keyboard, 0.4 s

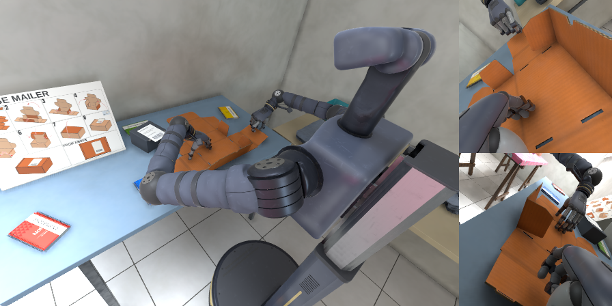R 250 672 972, -12 99 -11, -73 -16 -66, 25, tips 17 18 107, 17 73 107, 6 44 74, -10 40 66, -22 39 60. L -38 688 771, 1 100 4, -69 4 -72, 96, tips 15 13 122, 21 -106 124, 4 -102 125, -13 -107 122, -28 -104 102. Base. Camera 703, 10 65 75, 99 -15 0

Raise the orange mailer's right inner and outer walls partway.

R> a14 r25 s14 x17 thumb 0 3 -1 L> middle 0 -3 -1
